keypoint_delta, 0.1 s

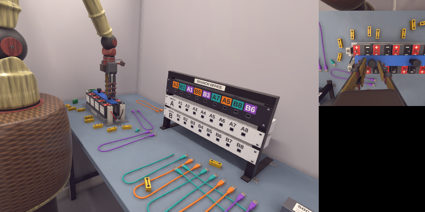R -263 293 996, 0 100 0, -66 0 75, 36. Base. Camera 440, 3 33 94, 100 -9 0

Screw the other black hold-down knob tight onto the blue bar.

R500500499484500519515499485 B500500500
